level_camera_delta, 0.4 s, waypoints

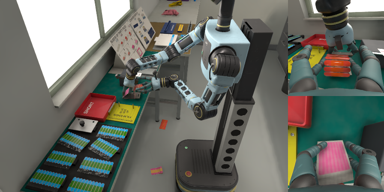R -140 842 1176, -25 95 21, 11 -19 98, 41, tips 18 -29 131, 19 28 131, -19 28 131, -19 -27 131. L -56 780 1142, -99 15 4, 4 3 100, 112, tips 19 66 131, 19 -66 131, -19 -29 132, -19 37 132. Base. Camera 1675, -2 60 80, 100 3 0

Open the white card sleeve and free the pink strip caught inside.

R500501500500500500499t501500499i500499501m500492498r500502500 L503500502500491500500t500500501i500500500m500508499r500491500 B500500500
